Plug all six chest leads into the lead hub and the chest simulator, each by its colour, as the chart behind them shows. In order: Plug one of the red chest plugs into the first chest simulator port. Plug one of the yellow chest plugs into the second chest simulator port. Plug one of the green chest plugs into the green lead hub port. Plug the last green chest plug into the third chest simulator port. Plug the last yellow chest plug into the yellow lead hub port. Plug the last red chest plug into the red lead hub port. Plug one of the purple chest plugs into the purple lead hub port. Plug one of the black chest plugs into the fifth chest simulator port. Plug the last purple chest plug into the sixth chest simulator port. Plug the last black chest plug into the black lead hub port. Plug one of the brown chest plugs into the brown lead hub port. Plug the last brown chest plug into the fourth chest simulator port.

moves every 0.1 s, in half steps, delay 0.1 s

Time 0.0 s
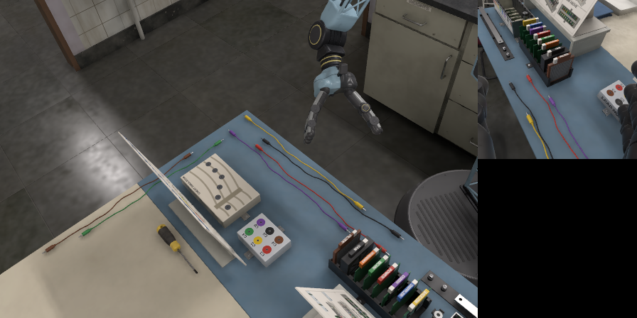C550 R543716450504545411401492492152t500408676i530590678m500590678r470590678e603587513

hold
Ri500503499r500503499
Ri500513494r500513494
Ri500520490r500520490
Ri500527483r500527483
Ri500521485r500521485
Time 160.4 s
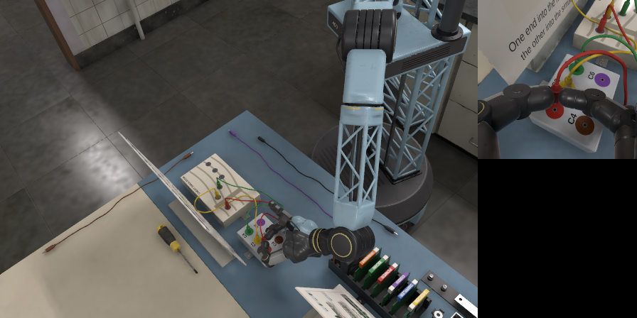C550 R485765399425555537544500590003t500484659i530602674m500511661r470593676e555647456

Ri500505497
Ri500504497r500501500
R502504500502500504500
R508510497505500510500
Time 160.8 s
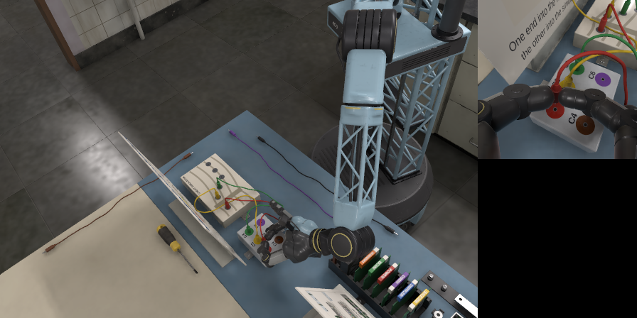C550 R485765398425555537544500590003t500484659i530604673m500511661r470594677e555647456

R510514497505500512500
R508510497505500512500
R504506500
R502508502
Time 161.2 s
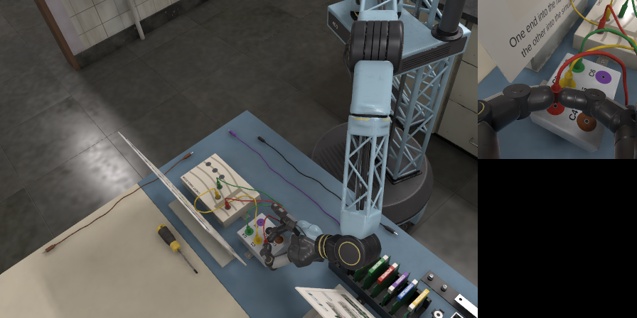C550 R487767398421547538544500590003t500484659i530601674m500511661r470595677e559654453

R500508502
R500508500
R502510498
R500512500
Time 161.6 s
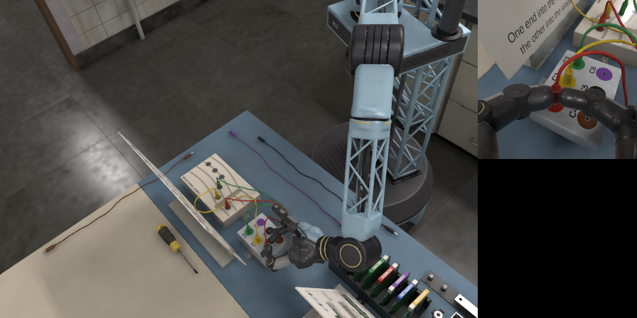C550 R487769398421547538544500590003t500484659i530601674m500511661r470595677e559655453

R500512502
R498512502t500508495i500506496m500487492r500500499
R498512502t500510494m500484491
Rt500511493m500482489
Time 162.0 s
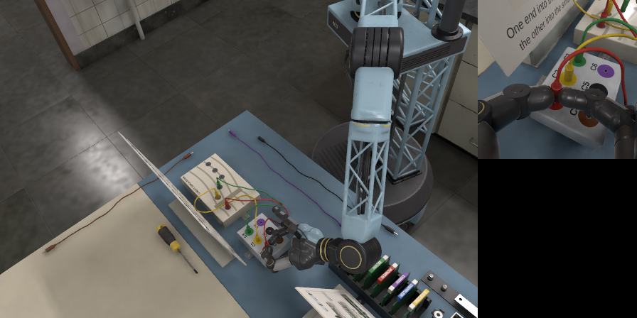C550 R487771398421547538544501590004t500484659i530602674m500511661r470594676e559657452

Rt500512493i500506496m500480488
Rt500514492m500479486
Rt500514491m500477485
hold
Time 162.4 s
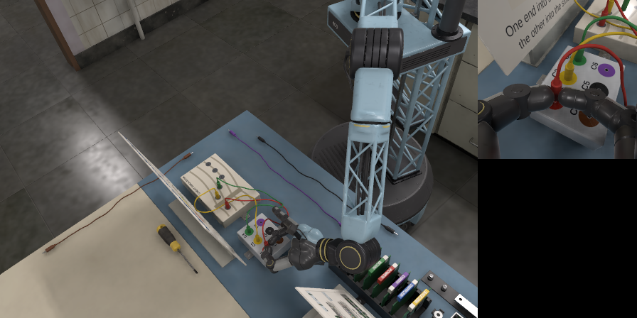C550 R487771398421547538544501590003t500484659i530602674m500511661r470595676e559657452

Rt500515491
hold
R500502500502500500500i500503498
Rt500512492i500508495m500481488r500505498
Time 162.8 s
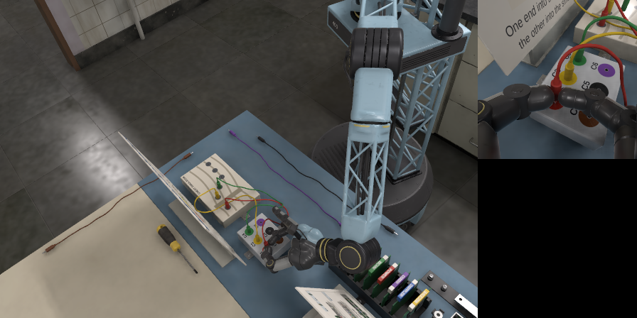C550 R487771398421547538544500590003t500484659i530603674m500511661r470595676e559657452

Rt500504496i500509494m500493494r500517491
Rt500496499i500516489m500505498r500523486
Rt500494500i500511492m500508499r500522485
Rt500494500i500509493m500509500r500515489
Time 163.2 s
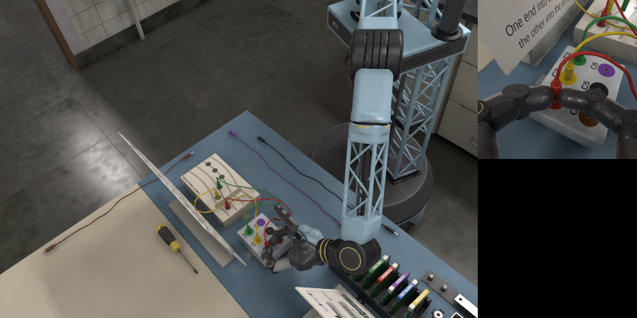C550 R487771398421547539544500590009t500482658i530614666m500514659r470617663e559658452

Rt500497500i500505496m500505501
Ri500505496
hold
R498500502498500496500i500505496
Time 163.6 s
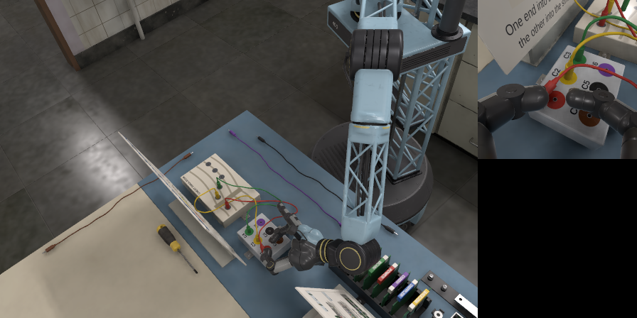C550 R487771398421547539544500590017t500479658i530618663m500519660r470625657e559658452

R494500502493500490500i500505495
R490498505493500486500
R492498504493500482500i500504496
R494498502493500484500
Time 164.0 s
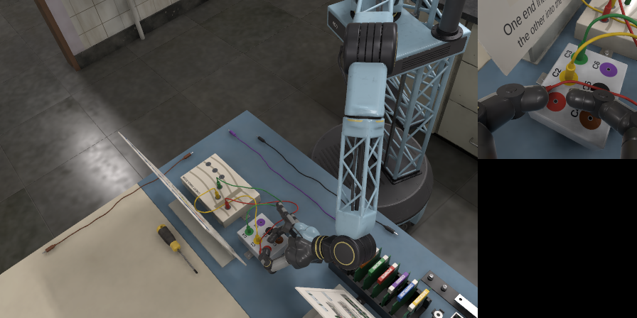C550 R485772398425556537544500590017t500479658i530620661m500519660r470625657e554652455

R496498500493498486500
R496500502496500492500
R496498502498500496500
hold
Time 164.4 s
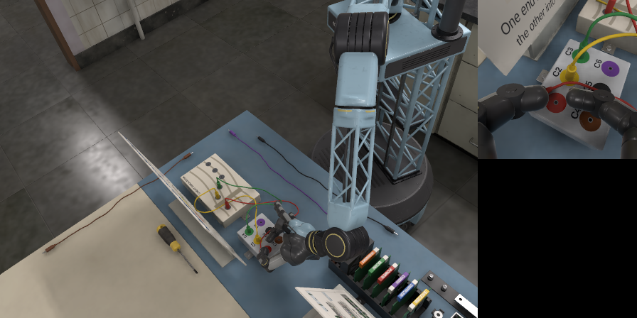C550 R485772399429561534544500590017t500479658i530621661m500519660r470625657e551649457

hold
hold
hold
hold
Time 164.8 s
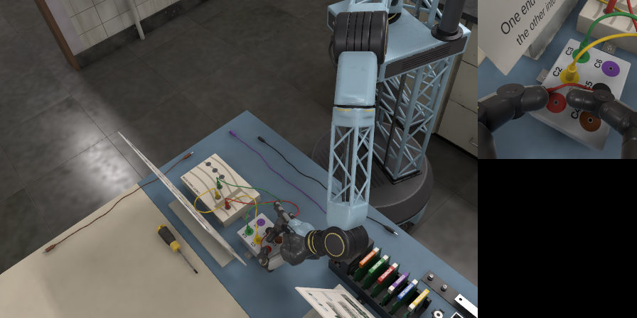C550 R485772398429562534543500590017t500479658i530621661m500519660r470625657e551648457

hold
R508470499494506500500
R518442499486512501500
R522426501478516501500e515432519
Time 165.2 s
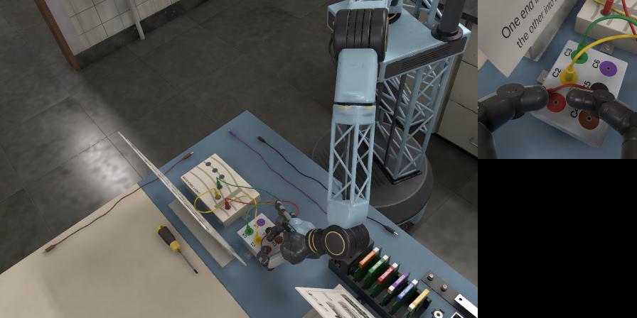C550 R486768398430562534546503589017t500479658i530621661m500519660r470625657e551647457

R522432505474520502500
R518444505472522502500i500505496
R510458505472522502500
R508470505472522500500
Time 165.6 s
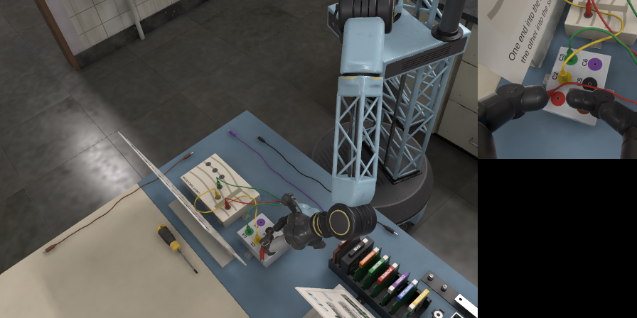C550 R490754399434568530559523577017t500479658i530624658m500519660r470625657e553630463

R506478508470522498500i500501499
R505484510470522496500
R505490510472520496500
R504494508472520496500
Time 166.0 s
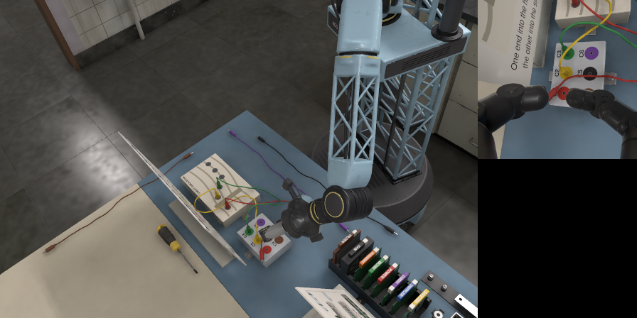C550 R492751400439576525571537560017t500479658i530625657m500519660r470625657e552621468

R501496510470522494500
R499496512469522492500
R499496512471520492500
R503496510473520490500
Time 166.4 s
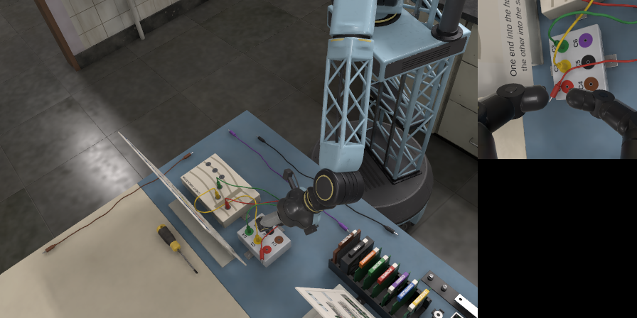C550 R492750402446583516581545538017t500479658i530625657m500519660r470625657e550614474

R503496510473522488500
R501498512473522488500
R499496512475522486500
R501496512477524483500
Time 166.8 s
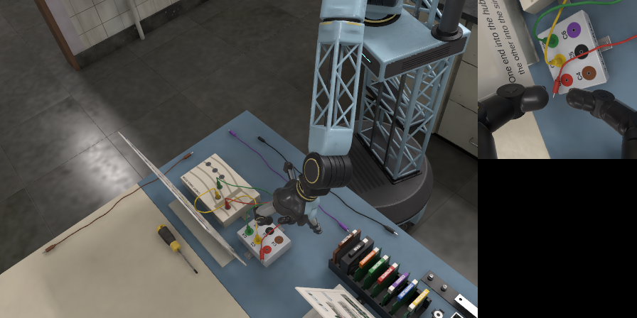C550 R493750404454588508588544518017t500479658i530625657m500519660r470625657e547609478

R499496514477524481500e476476532
R501496514479524481500
R501496514483524479500
R499498514487526477500
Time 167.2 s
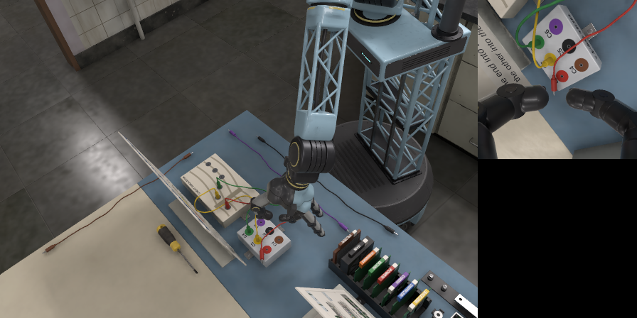C550 R494749407468595500595532492017t500479658i530625657m500519660r470625657e540603487

R499500514488526477500e440498538
R499502514490526477500e431506542
R497506514490528477500e427514543
R497512514494528476500e424522539
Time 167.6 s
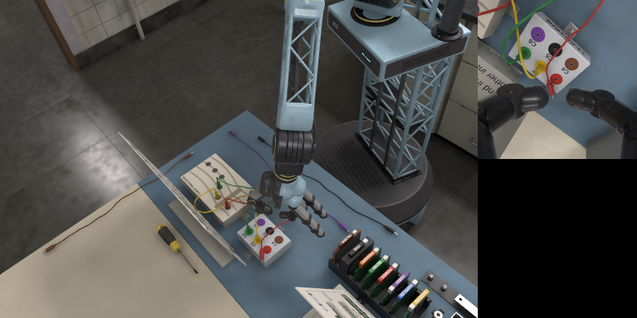C550 R494749409482598498595517473017t500479658i530625657m500519660r470624657e531603493

R495518514496528476500e424528535
R493528514497528478500e428536531
R491540517499526480500e432544526
R491542515499522484500e435548522
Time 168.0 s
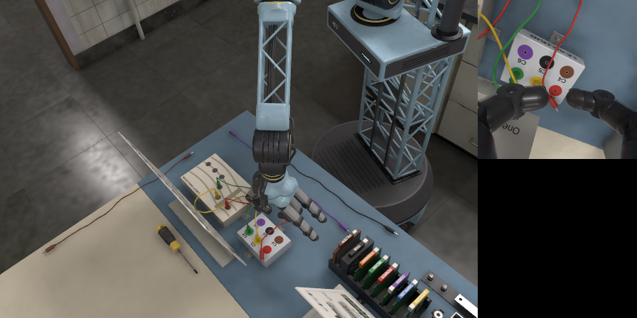C550 R493756413499600498587500451017t500479658i530625657m500519660r470624657e513611501

R491540511499516488500e445544518
R494524506500508494500e467528510
Re488510505
hold
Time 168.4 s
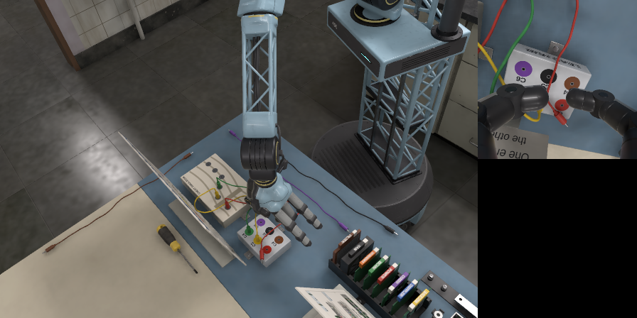C550 R492761414504600497583495444017t500479658i530625657m500519660r470624657e506617503

R500500502
hold
hold
R502526500500506500500e484522499
